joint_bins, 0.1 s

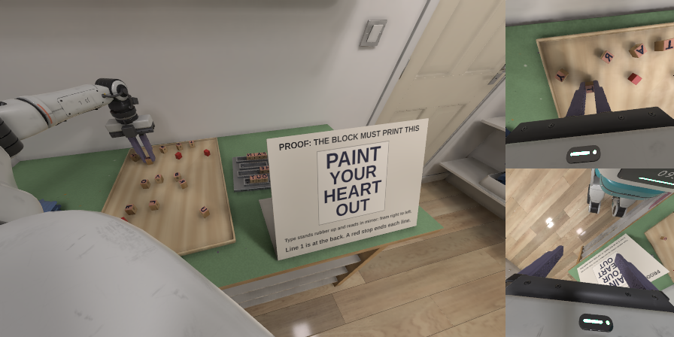R joints 155 31 -114 94 -36 101 -123, 343 -146 377, 0 0 -100, 0 100 0, 128. L joints 108 87 -114 64 -87 85 27, 352 686 31, 0 0 -100, 77 -64 0, 19. Torso joints 289. Base. Head 34 43. Camera 139 46 464, 61 41 -68, 56 -83 0

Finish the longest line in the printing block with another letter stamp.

128 128 128 128 128 128 128 255 131 128 132 128 125 134 128 0 128 128 128 128 128 128
